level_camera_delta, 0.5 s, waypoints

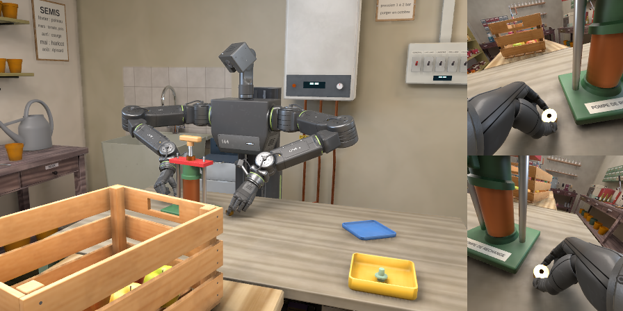R -218 447 1419, 40 87 -29, -56 -2 -83, 12, tips 13 20 104, 13 51 105, 6 37 56, -8 34 50, -18 33 45. L -9 447 1294, -48 87 12, 27 2 96, 11, tips 13 -20 104, 13 -52 105, 5 -37 55, -8 -33 50, -17 -33 45. Base. Camera 1302, 0 20 98, 100 -1 0

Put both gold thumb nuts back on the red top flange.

R499462496500495500488t501514497i502486495m500500497r500501497l500501498 L497461497500494500489t501484496i502514495m500499498r500499498l500499499
